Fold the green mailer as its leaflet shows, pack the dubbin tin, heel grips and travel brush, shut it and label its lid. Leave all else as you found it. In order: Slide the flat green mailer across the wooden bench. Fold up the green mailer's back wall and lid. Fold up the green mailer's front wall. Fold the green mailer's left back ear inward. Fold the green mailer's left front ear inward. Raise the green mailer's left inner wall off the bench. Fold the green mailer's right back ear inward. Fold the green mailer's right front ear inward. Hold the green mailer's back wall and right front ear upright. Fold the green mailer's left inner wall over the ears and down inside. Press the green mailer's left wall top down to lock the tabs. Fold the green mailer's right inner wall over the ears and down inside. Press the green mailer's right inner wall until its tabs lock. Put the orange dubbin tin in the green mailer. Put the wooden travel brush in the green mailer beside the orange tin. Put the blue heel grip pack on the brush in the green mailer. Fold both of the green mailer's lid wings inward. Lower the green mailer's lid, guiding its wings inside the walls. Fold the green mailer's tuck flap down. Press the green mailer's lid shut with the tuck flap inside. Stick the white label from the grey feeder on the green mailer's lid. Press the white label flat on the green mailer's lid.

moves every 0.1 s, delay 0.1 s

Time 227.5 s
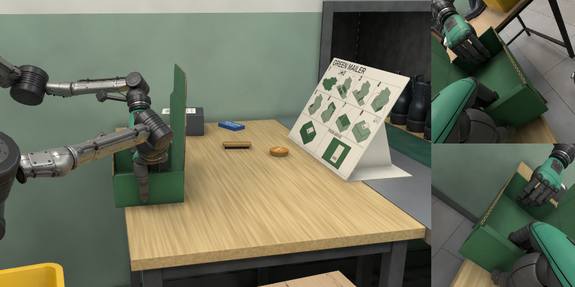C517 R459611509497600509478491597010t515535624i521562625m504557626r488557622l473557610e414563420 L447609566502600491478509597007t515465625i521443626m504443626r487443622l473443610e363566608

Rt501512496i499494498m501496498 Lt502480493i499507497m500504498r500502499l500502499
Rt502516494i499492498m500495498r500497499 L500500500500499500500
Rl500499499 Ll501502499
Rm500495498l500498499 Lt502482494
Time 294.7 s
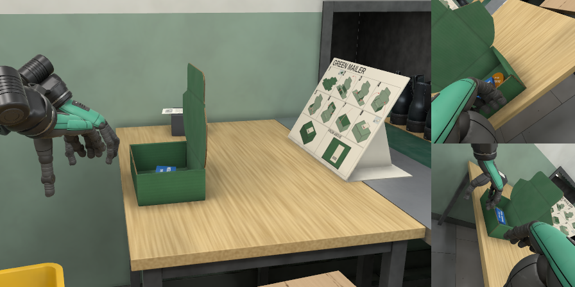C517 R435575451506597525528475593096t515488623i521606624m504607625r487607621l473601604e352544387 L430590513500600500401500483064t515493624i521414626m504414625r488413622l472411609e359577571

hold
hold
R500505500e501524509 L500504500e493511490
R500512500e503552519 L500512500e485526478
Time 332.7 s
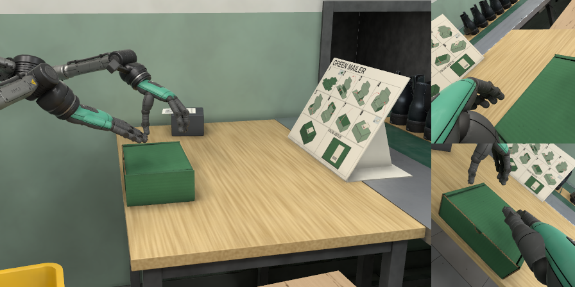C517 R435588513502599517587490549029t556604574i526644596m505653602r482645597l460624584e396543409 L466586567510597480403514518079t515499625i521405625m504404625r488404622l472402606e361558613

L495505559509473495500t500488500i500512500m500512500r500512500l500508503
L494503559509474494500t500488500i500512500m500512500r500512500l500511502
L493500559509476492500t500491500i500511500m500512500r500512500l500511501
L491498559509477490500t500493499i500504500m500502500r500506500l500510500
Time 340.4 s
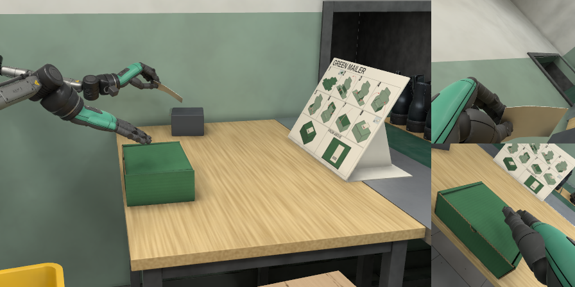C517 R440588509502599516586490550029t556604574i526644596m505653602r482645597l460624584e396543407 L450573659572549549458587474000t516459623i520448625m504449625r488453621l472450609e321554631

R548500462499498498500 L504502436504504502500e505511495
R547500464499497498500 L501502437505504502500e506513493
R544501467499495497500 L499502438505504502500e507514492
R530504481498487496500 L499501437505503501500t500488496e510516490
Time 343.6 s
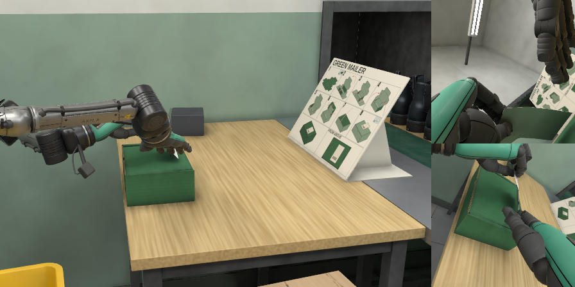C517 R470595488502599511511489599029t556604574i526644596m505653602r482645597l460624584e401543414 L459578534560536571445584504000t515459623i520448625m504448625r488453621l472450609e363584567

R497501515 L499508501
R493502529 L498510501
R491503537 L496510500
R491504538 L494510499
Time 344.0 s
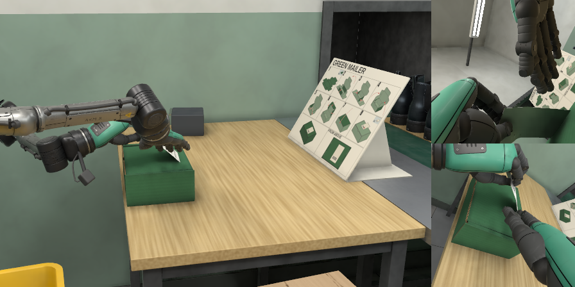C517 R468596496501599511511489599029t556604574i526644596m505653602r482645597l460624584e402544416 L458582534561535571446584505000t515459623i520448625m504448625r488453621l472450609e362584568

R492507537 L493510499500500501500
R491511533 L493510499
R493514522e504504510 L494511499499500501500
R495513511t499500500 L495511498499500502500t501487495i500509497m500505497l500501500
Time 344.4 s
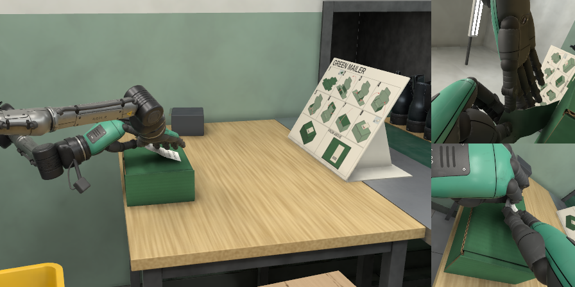C517 R465600510501599511510489599030t558603574i526644596m505653602r482645597l460624584e405547423 L455586534561536571446584504000t514459623i520448625m504448626r488453621l472450609e360586568

R498511504t496502500 L495510496
R500510501t494503499 L496509496
R501508500 L496508497
R501507500t491504499 L497506498
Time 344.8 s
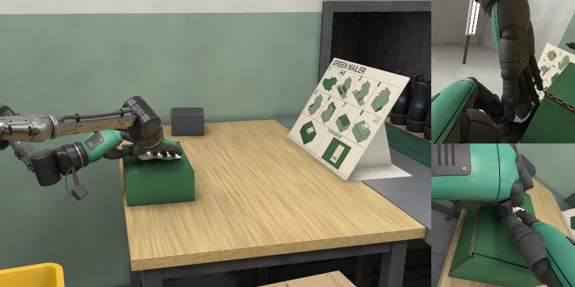C517 R464605512502599511509489599034t563600575i527644595m505654601r482645597l460624584e405548424 L454590534560537571444583504000t515458623i521447626m504448626r488453621l472451609e358587567

R502506500t490505498i500498502 L498505498
R502506500t487506498i500498503 Lt501490496i500511496m501507497
R502506501t486506499i500498503
Rt485506499i500497504m499497503 Li499512495r500502499
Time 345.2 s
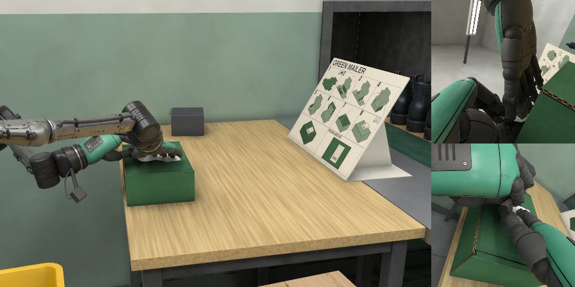C517 R464606512503599513509486599034t562601574i527646594m505656599r482645597l460624584e405550424 L454591534560537571445583504000t514457623i522446626m504447626r488452621l472451609e358587567

Rt484506499i500496505 Li498511495m501508496
Rt484506499m499496504r500499501
Rt483506500i500495506
Rt482507500 Lt501491497i499512496m500509496
R502503500t484506500m500496504 Li500512495
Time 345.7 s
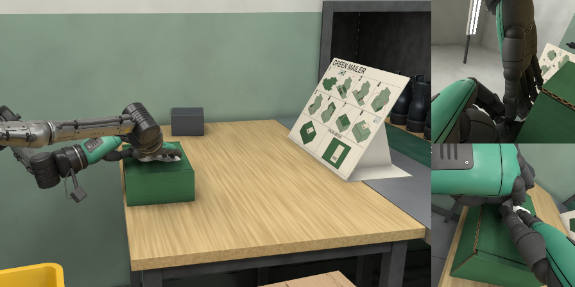C517 R464606512503599514509485599033t561602574i526646594m504655600r482645597l460624584e405550424 L454591534560537571445583504000t514457623i521446626m505446626r488453621l472451609e358587567

R502500500t481507499i501495506m500496505 Lt502492497
R503495500t480507499 Lm501509495
R507491496i501495506m501496505
R511487493
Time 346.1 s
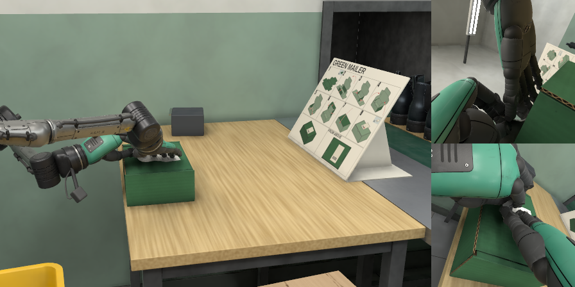C517 R464606511502599513508486599031t559602575i527644596m504654601r482645598l460624584e405550424 L454591534560537571445583504000t515457623i522446626m504446627r488453621l472451609e358587567

R512486492i500498502 Li498511496m500510495
R509488492t486504498i500502497m500501499 Lt502490496m500508496r500499501
R507491493499502501500t487504498i500503496m500503497 Lt500490496m500505497r500499501
Rt489503498i500502498 L498501501500500501500i498514494m500503498
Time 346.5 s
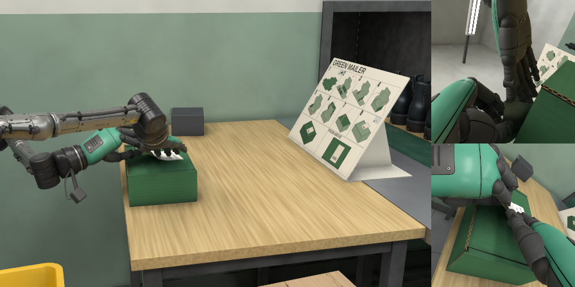C517 R467602509502599511509489599024t549606575i527641600m505651605r482645598l460624584e405548424 L454591533560537571444583504000t518457623i522445626m504450625r488454620l472451609e358587567

R503496497t495502498i500501499 Lt496492497i498515494r500501500
Rt499501499 L499502502
Rt507498501 Lt498494498i499508497m501503499
Rt507498501
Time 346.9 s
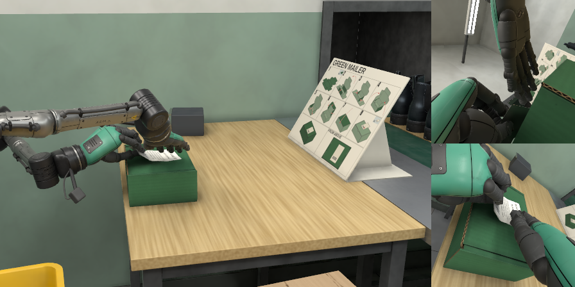C517 R468600508502599511510489599025t543608573i527643597m505653602r482645598l460624584e406547424 L453592533560538571444583504000t516459623i522448625m503449625r488454621l472451609e358587567

R501500500500499500500t505498501 L500498500500502500500m501504498
R503500501501496500500t503499500 L500497500500505500500t498493497
R505499503501493500500 L500496500500508500500t498492497
R505499503501493500500t502499500 L500496500500509500500i499508497
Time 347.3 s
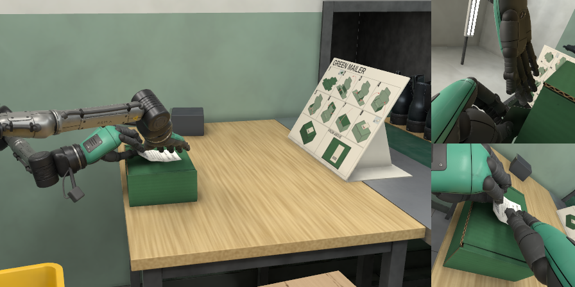C517 R469600507501599511508488599027t551606574i527643597m505653602r482645598l460624584e406547425 L454591533562538569444583505000t516459623i522448625m504449625r488454621l472451609e357587569

R506499503501493500500t503499500 L501497500500509500500
R505500502501493500500t503499500 L501499500500509500500t498491497
R505500502501493500500t502499500 L501502500500508500500
R505499502501493500500 L501504500500506500500
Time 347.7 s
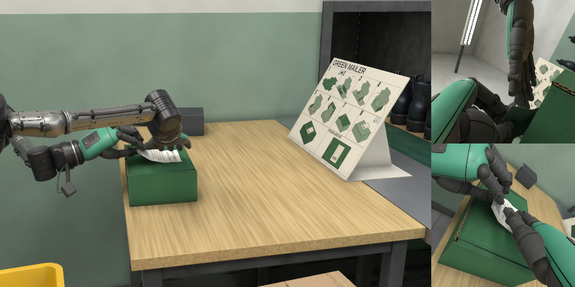C517 R471600509499599513496487599029t555604574i527643597m505653602r482645598l460624584e409548432 L454590532572538559445583514000t516459623i522448625m504449625r488454621l472451609e355587577

R504499502501495500500 L500504500500504500500t498490497i498509497
Li498509496m500505498
R500500500500499500500 L500500500t499489496i499510496
R500500500
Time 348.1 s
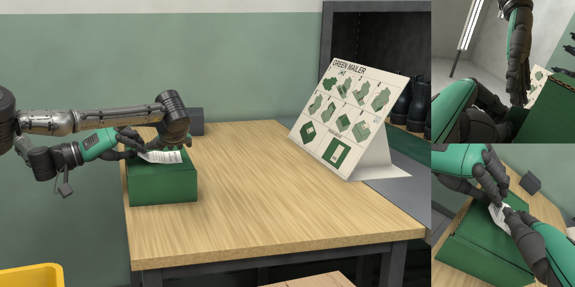C517 R473600509498599514490485598029t555604574i527643597m505653602r482645598l460624584e410548435 L455592533574538555446582516000t516459624i521448626m504449625r488454621l472451609e355587579

Lt499488496i499510496r500501500
Lm501506497
hold
hold
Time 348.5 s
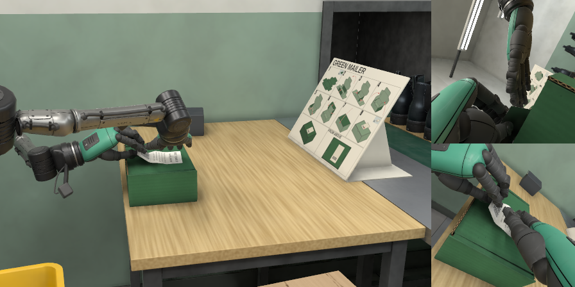C517 R473600509498599514490486598029t555604574i527643597m505653602r482645598l460624584e410548435 L455592532574538555446582516000t516459624i521448626m504449625r488455621l472451609e355587579

R500502501 L500500501500499500500
R499504501500501500500
R499506502 L501500502500499500500
R499507502 L501500502500498500500
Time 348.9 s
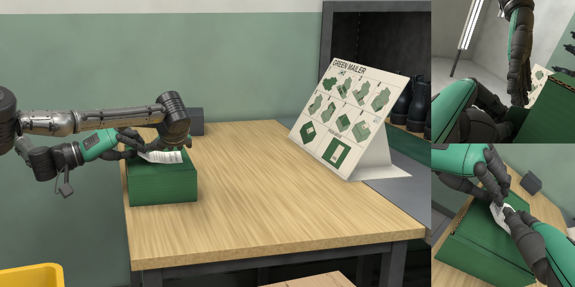C517 R473601510498599514490486598029t555604574i527643597m505653602r482645598l460624584e410549435 L455592533574538556446582516000t516459624i521448626m504449625r488455621l472451609e355587578

R500508502e501500502
R500509501e501500502
R500509500
R499509500
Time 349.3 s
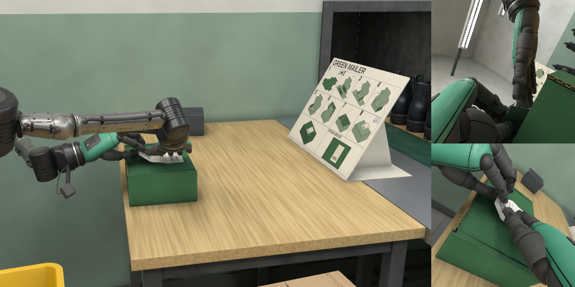C517 R473605510499599514490486599029t555604574i527643597m505653602r482645598l460624584e410549436 L455592533573538557445582515000t516459624i521448626m504449625r488455621l472451609e355588578

R500509500
R500509500
Ri499499501
Ri499498502m499497503
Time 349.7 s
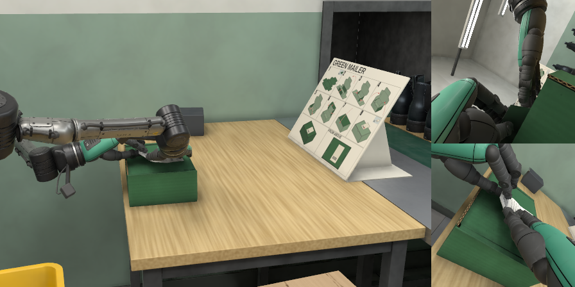C517 R473607511499599516491484598031t555604574i527645595m505656599r483645597l460624584e409551437 L455592533573538557445582515000t516459624i521448626m504450625r488455621l472451609e355587578

Ri499498503m499497504
Rm499496505
Ri499497504m498495506 Lt499491496i499509496m500503498
Rm498494506 L501498499t500497499i500503499m500501499
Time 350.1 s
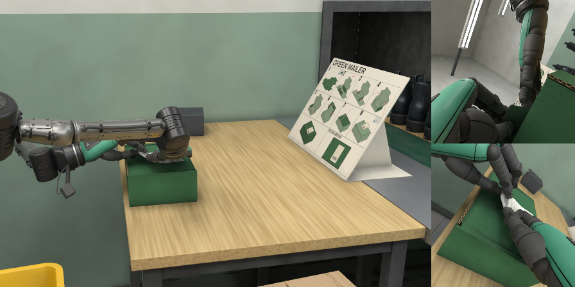C517 R473607511499599517490483598031t555604574i527645595m505656599r482645597l460624584e409551437 L455592533573538557445582515000t516459624i521448626m504450625r488455621l472451609e355587578

Rm498495506 Lt500501500i500499500m500499500r500499500
Ri499497503m498495506 L501497499t500501500i500499500m500498500r500498500l500498500
Rm498494506 L501497499t500501500i500498500m500498500r500497500l500497500
Ri500497503r500499502 L502497500t500502500i500497500m500497500r500497500l500496500
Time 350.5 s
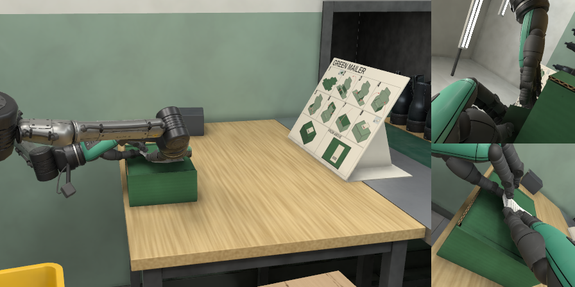C517 R472607511499598517490483598031t555604574i526644596m505655600r482645597l460624584e409551437 L455591533573538557445582515000t516461624i521447626m504449625r488454621l472451609e355587578

Rm498494507 L501498500t500505500i500493500m500493500r500493500l500493500
Ri500497504r500499501 L501499500t499508499i500492500m500491500r500486501l501491500
R500505499r500496504 Lt498508499l500490500e503497502
Rm499493507r500495505 Lt498506499l500493500
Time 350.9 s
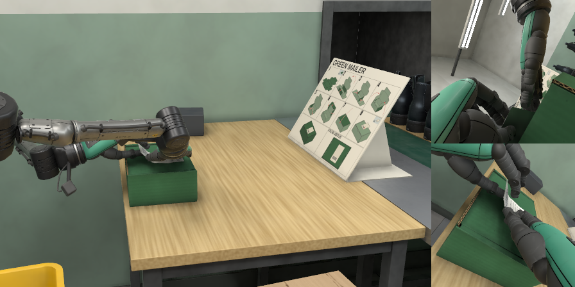C517 R472607511499598517490483598030t555604574i526644596m504655600r482645598l460624584e409551437 L456590533573538557446583515011t517467624i521440625m504441625r488445621l473443609e356587577

Rr500500499 Lt498504500l500495500
Ri500498501r500501498 L499500500t497502500r500499500l500498500
Rr500501497 L493499499
Rm498494507r500501497 L486498498
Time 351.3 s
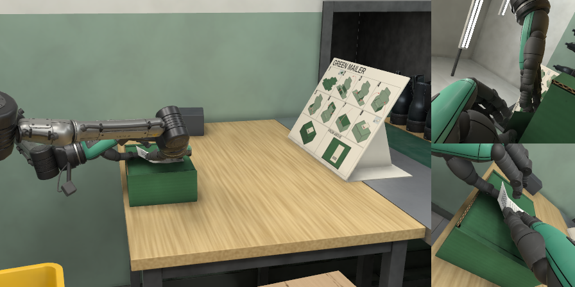C517 R472607511499598518490482598029t555604574i526643597m505653602r482643599l460624584e409551437 L456590533573538557445583515020t517473624i521437626m504438625r488438622l473435609e356586578

Ri500497504r499501497 L481495501t496499500i500501500
Ri500497504r498500497 L478490507
Rr498500497 L476484520t497498500
R500504499i500499501 L475478531t498498500
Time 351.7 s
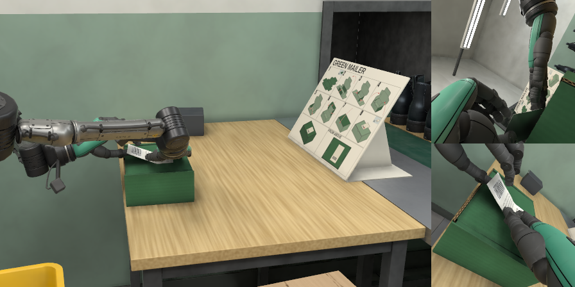C517 R472607511499598518490482598029t555604574i527642598m505655601r483645598l460624584e409551437 L449588534573538557446583515020t514473624i521438626m504438625r488437622l473435609e353588581

R500498499r500500499 L474475538t498498500e480493540
R500492499r501499502 L475475537t500498500e481490538
R501488499i500501499m498493507 L484484523t501499500
R498488500499501500500i500502498m498495505r500499503 Lt502499501
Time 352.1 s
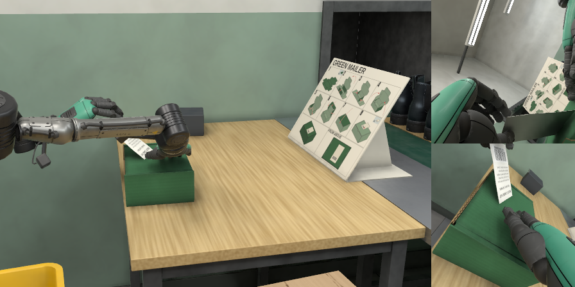C517 R472606511499599516490484598027t555604574i527641599m504651604r482644596l460624584e409550436 L438578548573538557446583515017t512470624i521438626m504438625r488437622l473435609e344585597

R483496503504504500500m500499500
R465505506510508501500m502505495r500501500 Lt502499500
R455510508513509501500m502506494r500501499
R457510508513509500500m501505495r500501499e474512464
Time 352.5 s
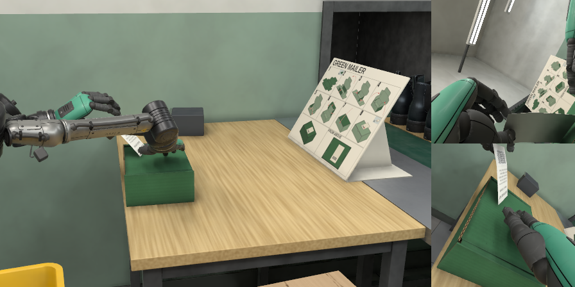C517 R463605513500597524498476597028t555604574i527643597m504650605r482644598l460624584e402554423 L436577550573538557445582515016t515469625i521438626m504438625r488437622l473435609e343585599

R473514506508506501500 Lt501501500
R491518502503502501500
R499517501
R501509500
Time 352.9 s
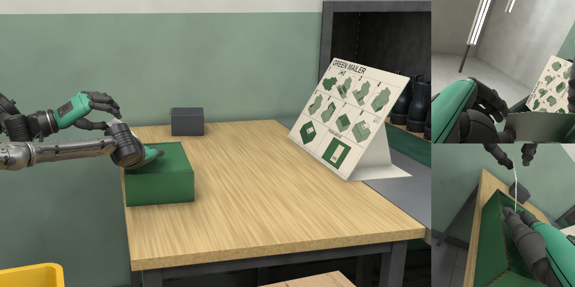C517 R454610515502594533505467594029t555604574i527643597m504654602r482645598l460624584e398556418 L436576550573538557446583515017t516470625i521438626m504438625r488437622l473435609e343585599

R500494500
R500484497 Lt499500500
R504484482m500499501
R507493467
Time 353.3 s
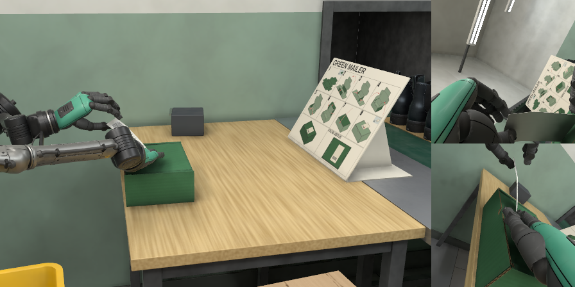C517 R454609515501594533504467594030t555604574i527644597m504654601r482645597l460624584e398556418 L436577550573538557446583515017t516470625i521438626m504438625r488437622l473435609e343585599

R505506473
R502515489
R500516500e501504503 L500500501
R501508501
